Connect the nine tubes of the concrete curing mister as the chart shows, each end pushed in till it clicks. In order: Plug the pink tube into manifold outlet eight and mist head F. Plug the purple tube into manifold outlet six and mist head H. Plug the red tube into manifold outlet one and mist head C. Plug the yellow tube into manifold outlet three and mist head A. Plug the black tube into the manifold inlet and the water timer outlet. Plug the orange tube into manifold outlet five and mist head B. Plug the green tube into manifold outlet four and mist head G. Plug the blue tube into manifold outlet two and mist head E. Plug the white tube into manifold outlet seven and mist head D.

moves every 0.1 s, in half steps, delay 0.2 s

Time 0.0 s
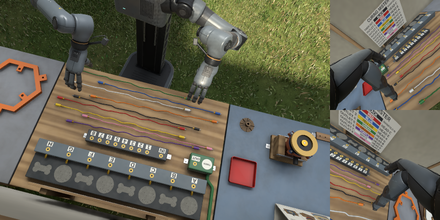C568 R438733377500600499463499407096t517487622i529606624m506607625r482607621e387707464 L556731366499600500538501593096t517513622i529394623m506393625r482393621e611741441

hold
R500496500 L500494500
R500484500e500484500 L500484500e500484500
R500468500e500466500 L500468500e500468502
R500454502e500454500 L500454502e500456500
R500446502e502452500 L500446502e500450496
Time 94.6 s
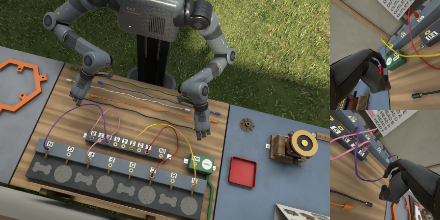C568 R424775373467594508460494409011t518527608i526566609m506544575r487540567e392749457 L569776332534593488499513599011t517473607i526435609m506456574r487460566e603763430

R455560547502512532500e492488528 L501560540496502470500
R466564534503506522500 L502560528497502480500
R476560523501502510500 L503556520
R487550513 L501544512500500498500
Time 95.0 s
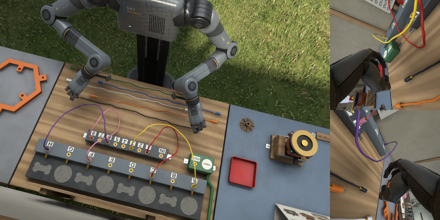C568 R413786384446583513455485412011t518527608i526566609m506544575r487540567e389746466 L570787342553583484504516599011t517473607i526435609m506456574r487460566e606761440

R493536508 L500532506
R498520502 L500520500
R500510500 L500510500502500500500
hold
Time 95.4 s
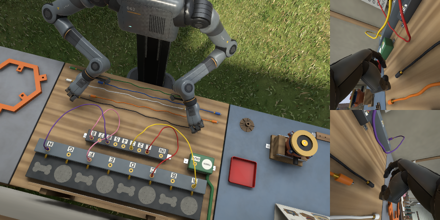C568 R410795386444582514455484412011t518527608i526566609m506544575r487540567e390746470 L570796345555582484505516599011t517473607i526435609m506456574r487460566e606761443

L500500500
hold
hold
R500508500502500506500 L502508498498498494500
R500516500503500512500 L504516498497496488500
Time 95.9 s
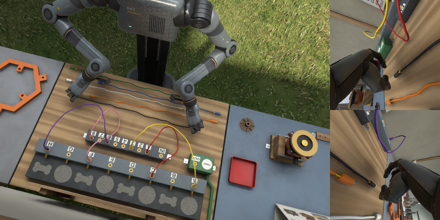C568 R411796386444582514455484412011t518527608i526566609m506544575r487540567e390747470 L570797345555582484505516599011t517473607i526435609m506456574r487460566e606761443

R500524500505500518500 L504524498495496482500
R500528500507500522500 L502528498493496478500
R500530500506500524500 L502530498494494476500e487510479
R500528500505500522500 L500530498493494478500
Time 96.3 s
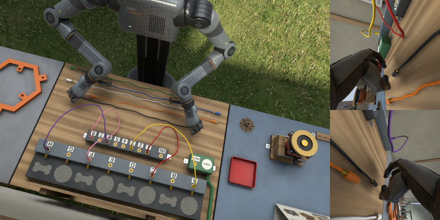C568 R410799386438577515457482412011t518527608i526566609m506544575r487540567e392749467 L571799344562577484504517598011t517473607i526435609m506456574r487460566e604763442

R500528500503500514500 L500526498497498486500
R500524500 L500524500
R500520502e500500496 L500520502
R500514502 L500514502
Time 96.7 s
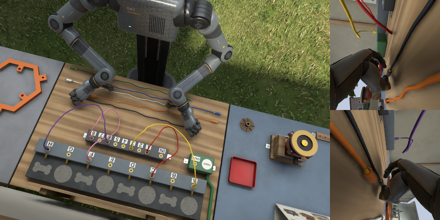C568 R410806386427565518459479411011t518527608i526566609m506544575r487540567e396754463 L572806344574565483504521598011t517473607i526435609m506456574r487460566e601765438

R500508500 L500508500
hold
hold
R502500500t501502501i500497500 L506500498t501498500i500502500
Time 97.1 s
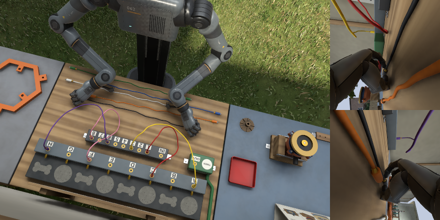C568 R410808386427566518459479411011t517528607i526566609m506544575r487540567e396754462 L572808344574566483504521598011t517473607i526435609m506456574r487460566e600765438

R502496500t501504501i500495500 L510498497t501496500i500505500
R502496498 L508500497
R502500498t500503500i499495500 L502504498t500497500i499505500
R500506500i500495500 L500506500i500505500
R500506500i500495500 L498508502
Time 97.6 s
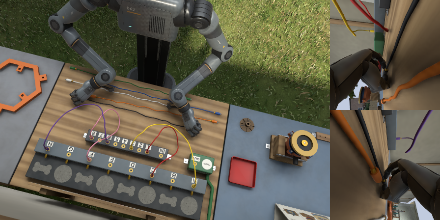C568 R410807386427566518459479411006t517531608i525562609m506544575r487540567e396754462 L573808344574566483504520598006t517470607i525439609m506456574r487460566e601765439

R500506502t500498500i500499500 L500508502t500498500i499505500
R500506502t501504497i500495497m500500499r500500499 Lt501499499i500503498
Rt502511494i499489493m500500497r500500497 Lt501492496i499509495m500500498r500500498
R500504502t503515492i499485491 Lt502487493i499514491m500500497r500500497
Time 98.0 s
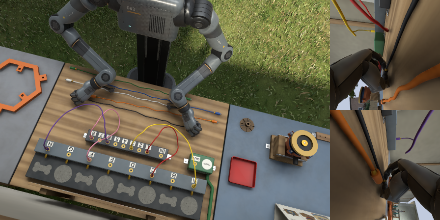C568 R411807386427566518459479411003t517531608i525558609m506544575r487540567e396754462 L573808343574565483504521598003t517468607i525441609m506456574r487460566e601765438

Rt502514494m500500497r500500497 L500506502t502486493
R502500502t503515494i499485492m500500497r500500497 L500504504t503486494i499515491m500500497r500500497
R502492504t503515494i499485491m500500497r500500497 L500496504t503486494m500500497r500500497
R501482508i499484490m500500497r500500497 L501486508i499516491m500500497
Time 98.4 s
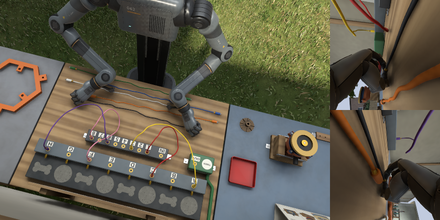C568 R410807386427566518459479411001t517533606i525558608m506544572r487540564e396754462 L573809343573566483504521598001t517467606i525442608m506456572r487460564e601765438

R505470522t503511495i499487492m500500497r500500497 L505474518500500500500t503487495i499514492m500500497r500500497
R511468543t502506498i499491495m500500497 L508470535t503492497i499510494m500500497
R518474569i499492495m500500497r500501497 L514474559t503494498i500508496m500500497r500499497
R523478586500498500500m500500497e500494566 L519480577m500500497e535468554
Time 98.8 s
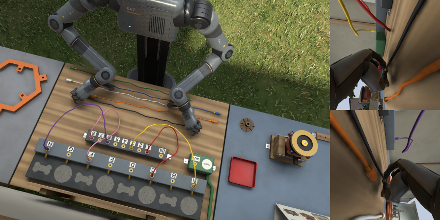C568 R411805387427566518459479411001t516534607i525557609m506544568r487540560e395753464 L573807345573566483504520598001t516466606i525442609m506456569r487460561e602764440

R524454558501496490500t503508497i499490494e509500575 L519478581500498502500i499508495m500500497r500499498
R523426514501496480500t503510496i499488493m500501498r500502499e518508561 L516472569502498506500t502491496i499510494m500499498r500499499
R528414476500494472500t503512495i499487492e534528536 L504460532505500516500t502490495i499511493r500499499
R537416454500494468500t503514494i499485490e553554509 L494446498508502525500t502488495i499513492r500499499
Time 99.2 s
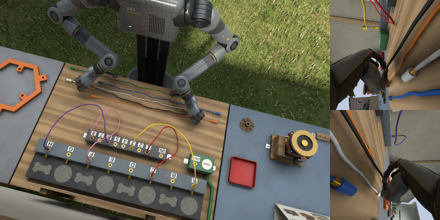C568 R415799402428567517460480410001t516533607i525557609m506544565r487541557e395752477 L576801358573566483504521598001t517467607i525443609m506456565r487459558e609758451

R548424443500494468500t504515493i499484489e578576479 L489440481510502529500t503486494i499514491
R556434436500492468500t504513494i499486490e597584452 L489438477510502531500t504485493i499515490
R562448434498492470500t504512495i499487491e613578433 L490442473508502531500
R568456434498492468500t503507497i499491494e607558419 L490442469508502531500t503489495i499512492
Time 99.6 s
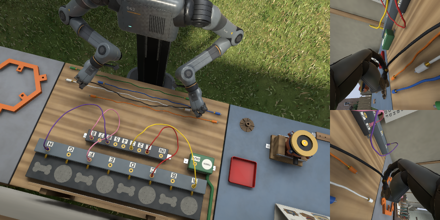C568 R424779395446583514461490408001t516533607i525557609m506545563r486543556e406762479 L576790363561578486502516599001t516467607i525443609m506455563r486458556e613753456

R571464432500492468500t503506498i499492495 L490446461508502531500t503488495i499513492e473532478
R571472430500492468500 L491450457508502531500t502492497i499509494m500500499r500499500e437564478
R573478429498494468500 L489454453508502531500t503492497i499510494e436562462
R575480431498494468500t502508497i499490494 L489458449508502531500t503490496i499511493
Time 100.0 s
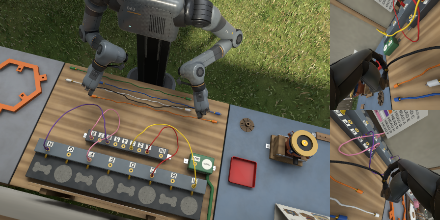C568 R439770380467594511465499406001t516533607i525557609m506545563r486543556e427775462 L573778356540591491500510599001t516467607i525443609m506455563r486458556e610756452

R575484431498492468500t502510496i499489493e529488430 L494464445508502531500t503488495i499513492
R577488431498492468500t503511495i499488492e496478432 L496470442508502531500t502492497i499509494
R575492431498492468500t503513494i499486490e480474435 L494476439506502530500t502494497i499508495
R573496431498494466500t504514493i499485489e478470440 L494480437508500531500
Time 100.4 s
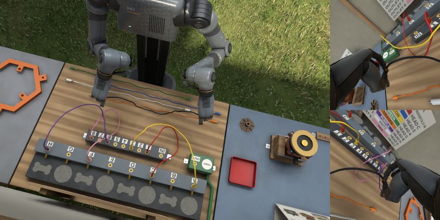C568 R454766367486599510470506405001t517533607i525557609m506545563r486543556e438774445 L571771347521598496500504600001t517467607i525443609m506455563r486457556e600766441

R573498431498494466500t504515493i499484489e475468446 L496486436508500533500m500500501
R577502431498492466500e479468451 L498490434508502533500t502493497
R577506431498492466500e485472455 L500498434508502531500t502491497i499510494
R575508431498494466500e495474460 L500502434506502530500t503489496i499511493
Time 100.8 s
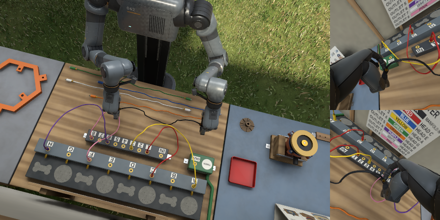C568 R471764352509599510478512403001t516533607i525557609m506545563r486543556e434768431 L569766334497600502501498600001t517467607i525443609m506455563r486457556e595767426

R575512431496494466500e496472464 L500508434506502530500t503488495i499513492
R575518431496494466500e502474466 L500512434508502531500t504486494i499514491
R575524433498494466500e504474466 L502518436508500531500t504485492i499515489
R575528433498494466500e500468464 L502526438506500530500t504485493
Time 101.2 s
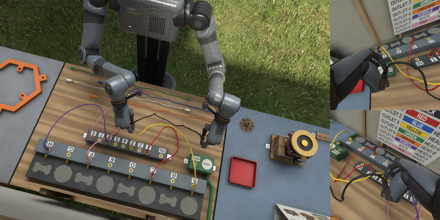C568 R491766335535593511488516402001t516533607i525557609m506545563r486543556e433761421 L567766318471595509504491600001t516467607i525443609m506455563r486457556e590766414

R572534435498494466500e504468464 L502536442506500530500
R568542436498496466500e510466465 L503542448508500531500
R566552438498496472500e517462461 L503550456508502531500
R556562443497498480500e525460462 L502556462506502528500
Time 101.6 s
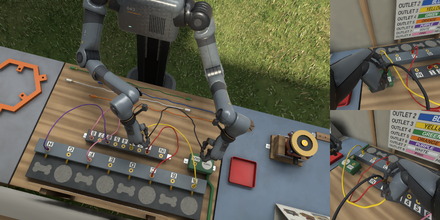C568 R509771321555582514498518402001t516533607i525557609m506545563r486543556e434754412 L567771305450585516508487599001t516467607i525443609m506455563r486457556e586763404

R541566457497500488500e534474474 L502560472503500518500
R524562471 L503556482
R511550487 L501546492
R502536496 L500530498
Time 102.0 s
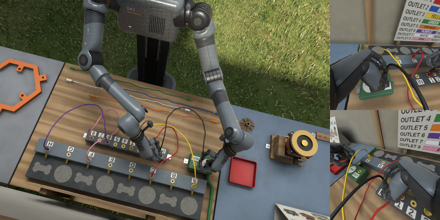C568 R521781310566573516504518402001t516533607i525557609m506545563r486543556e440746404 L566781297435573521513483598001t516467607i525443609m506455563r486457556e583759397

R498524500t505513494i499485489 L500516500
R498514500t503511496i499489494 L500508500t503489495i499512492
Rt502508497i499491495 Lt503494498i499508495m500500499
hold
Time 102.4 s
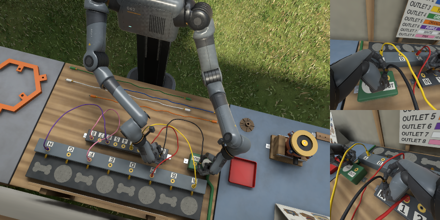C568 R524791307567572515504517401001t516533607i525557609m506545563r486543556e445746403 L566790295434572520512484598001t516467607i525443609m506455563r486457556e582759396

Rt503508497
hold
hold
L500500500
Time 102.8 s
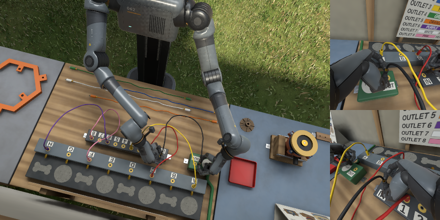C568 R524791307567572515504517401001t515533607i525557610m506545563r486543556e445746404 L566790295434572520512484598002t517467607i525443609m506455563r486457556e582759396

hold
R500502500 L496502502
R500506500500500498500 L490504507
R502508502502500496500 L485508511498500502500
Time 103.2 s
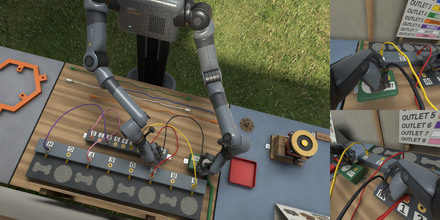C568 R524791307567572515504517401001t516533607i525557610m506545563r486543556e445746404 L566790295434572520512484598002t517467607i525443609m506455563r486457556e582759396

R502508502502500496500 L487510509
R502506500500500496500 L492508505498500502500
R500504500
hold
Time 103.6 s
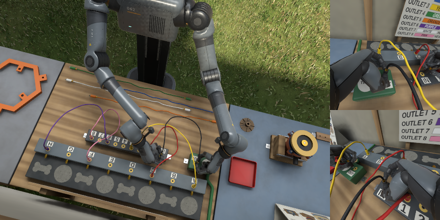C568 R524793307569571515504518402001t516533607i525557610m506545563r486543556e446747404 L564791297434572519512485598002t517467607i525443609m506455563r486457556e581762399

hold
R500502500500500502500 L498500502496500502500
R500504500500500504500 L498502502492500501500
R502504502 L498506502494500502500
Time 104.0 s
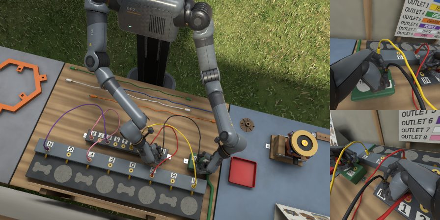C568 R524793307570570515504517402001t516533607i525557610m506545563r486543556e446747404 L563792297433572519512486598002t517467607i525443609m506455563r486457556e581762399

R502504502 L498506500
R500506500 L498506500
R500506500 L500504500
R500508500 L500506500
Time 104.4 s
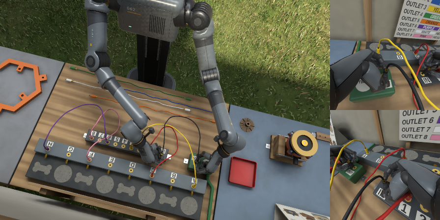C568 R524794307568571515504517402001t516533607i525557610m506545563r486543556e447747404 L563793297432572516512490599002t517467607i525443609m506455563r486457556e580763401

R498510500i499490494 L500508500
R498510500t503511495i499489493
Rt503512495i499487492 Lt501492496i499509494m500500501
Rt503514494i499486491 Lt501490496i499510493
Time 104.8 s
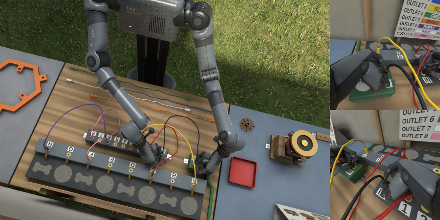C568 R524795307569571515504517402001t516533607i525557610m506545563r486543556e448747404 L563794297432572516512490599002t518467607i525443609m506455563r486457556e580763400

Rt504515493i499484490 Lt502488495i499512492
Rt504517492i499483489 Lt502487494i499513491
R498508500t504519491i498482488 L500506500t503484492i499516489
R498510500i498481487 L500508500t504482492i499517488
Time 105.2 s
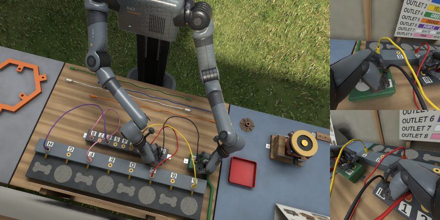C568 R524795307569571515504517402001t516533607i525557610m506545563r486543556e448747404 L563794297432572516512490599002t517467607i525443609m506455563r486457556e580763400

R498512500 L500510500i499518488
R498514498 L500512498
R498514498 L500512498
R498516498 L502514498
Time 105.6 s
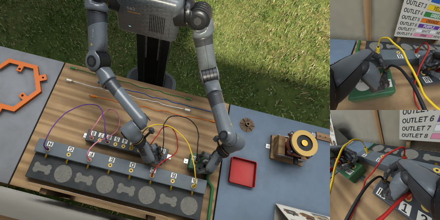C568 R524796307569571515504517401001t515534607i525557610m506545563r486543556e448747404 L563795297432572516512490599001t517467607i525443609m506455563r486457556e580763401

R498518498 L500514498
R498520498 L500516500
R498522498 L500520500
R496528500 L502526498
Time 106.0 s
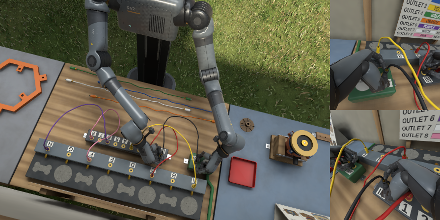C568 R525796307569571515504517401001t515534607i525557610m506545563r486543556e448747404 L563795297432572516512490599001t517467607i525443609m506455563r486457556e580763400

R496532500 L502530498502500496500
R498530498 L502530498499500490500
R498532498 L502530500497500486500
R498534498 L502530498499500486500
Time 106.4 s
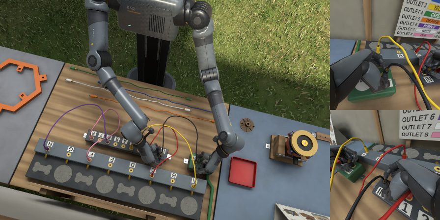C568 R525797307569571514504516401001t515534607i525557610m506545563r486543556e449747404 L563796297433573515512491599002t518467607i525443609m506455563r486457556e580763400

L502528498501500490500
hold
hold
L500512500
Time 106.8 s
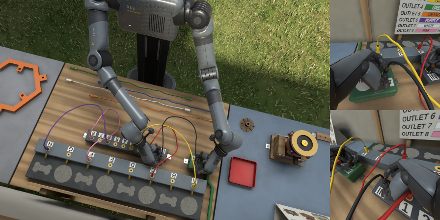C568 R525798307569571514504516401001t515534607i525557610m506545563r486543556e450747404 L563797297440579512512494599002t518467607i525443609m506455563r486457556e580764402

L500500500504500498500
Rt505518492i499482488 L500490500
L502480498t503484492i499518487
L504466496
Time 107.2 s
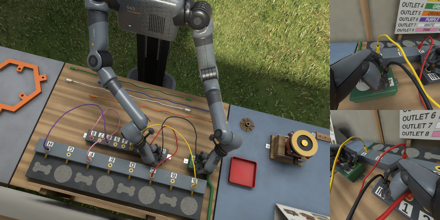C568 R525798307569571515504516401001t515533607i525556609m506545563r486543556e450747404 L563797297440579513511493599001t517466608i525443610m506455563r486457556e580764402

L508460495t504487493i499516488
L509464493t504491496i499512491m500500499
L509470493t503494498i499510494
Rt505518492i499484489 L507482492i499509494
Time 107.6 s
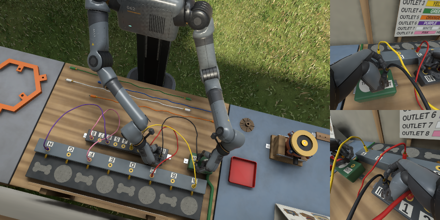C568 R525798307569571515504516401001t515532607i525556609m506545563r486543556e450747404 L564790297441579513511492599001t516466607i525443610m506455563r486457556e581763402

L504494494
Lm500500501
hold
hold
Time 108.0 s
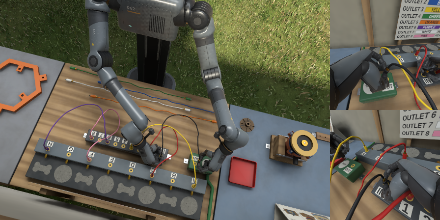C568 R525798307569571515504516401001t515532607i525556609m506545563r486543556e450747404 L565785297441579513511492599001t516467608i525443610m506455563r486457556e582762401

hold
hold
L501506492
hold
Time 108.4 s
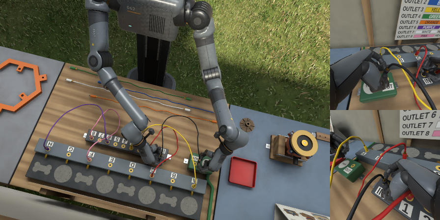C568 R525798307569571515504516401001t515532607i525556609m506545563r486543556e450747404 L566785297441579513511492599001t516467608i525443610m506455563r486457556e582762401

L500506494
hold
hold
hold
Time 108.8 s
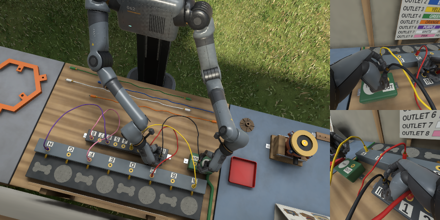C568 R525799307569571515504516401001t515532607i525556609m506545563r486543556e450747404 L566785296441579513512492599001t516467608i525443610m506455563r486457556e582762400

L496512496502500500500
L494520496504500502500
L492524495504500502500
L494524496504498502500
L494524498506498502500
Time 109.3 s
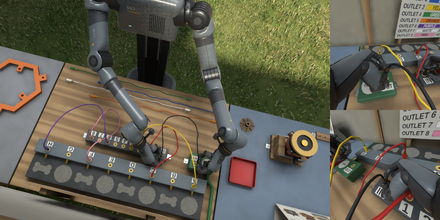C568 R525799307569571515504516401001t515532607i525556609m506545563r486543556e450747404 L565788297440579514512491599001t516467608i525443610m506455563r486457556e582762400

L496524498506500502500
L496524496504500502500
L496524496504500502500
hold
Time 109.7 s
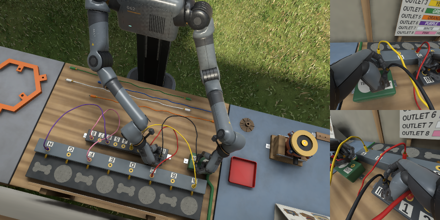C568 R525799307569571515504516401001t515532607i525556609m506545563r486543556e450747404 L563792297438577517511488599001t516467608i525443610m506455563r486457556e581762400

hold
L500504496
hold
hold
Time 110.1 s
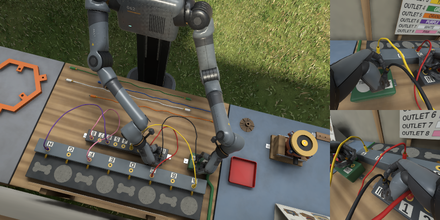C568 R525799307569571515504516401001t515532607i525556609m506545563r486543556e450747404 L563794297438576517511487598001t516467608i525443610m506455563r486457556e581762399

L500504498502500498500
L500506498504500496500
L500510496
L500512496
L500512496
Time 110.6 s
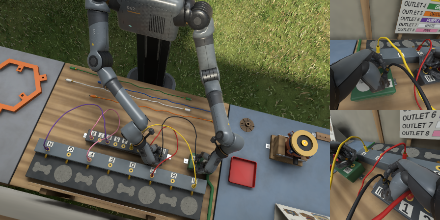C568 R525799307569571515504516401001t515532607i525556609m506545563r486543556e450747404 L563794297439577519511485598001t516467608i525443610m506455563r486457556e581762399

L500512496
Lt503492497i499510494
Lt503491496i499511493
Lt503489495i499513492
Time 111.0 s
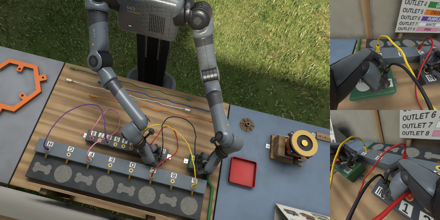C568 R525799307569571514504516401001t515533607i525556609m506545563r486543556e450747404 L563796297439577518511485598001t517467608i525443609m506455563r486457556e580762399

Lt503487494i499514490
L502508496t504484492i499517488
L502510496500500496500t504482491i499518487
L504510496499500492500
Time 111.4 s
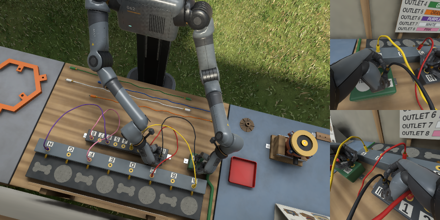C568 R525799307569571515504516401001t515533607i525556609m506545563r486543556e450747404 L563796297439577518511485598001t517467608i525443609m506455563r486457556e580762399

L506512494497500492500
L506514494497500492500i499518486
hold
L504516496500498496500
